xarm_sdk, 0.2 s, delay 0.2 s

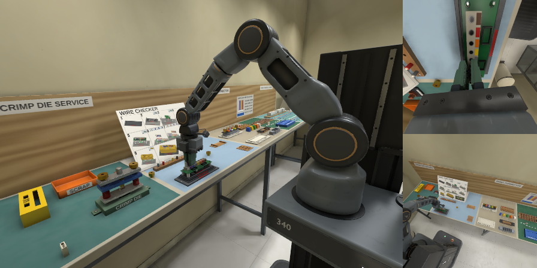R 157 -452 65, 0 -1 -100, -30 95 -1, 9. Base. Camera 572 111 366, -63 -74 -26, -76 65 -3
arm.set_servo_cartesian([157.2, -452.2, 64.8, -179.5, 0.0, -162.6])
arm.set_gripper_position(79)
base.move(0.0, 0.0, 0.0)

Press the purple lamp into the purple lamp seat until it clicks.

arm.set_servo_cartesian([157.2, -452.1, 65.9, -179.3, -0.5, -162.6])
arm.set_gripper_position(212)
base.move(0.1, 0.0, 0.0)
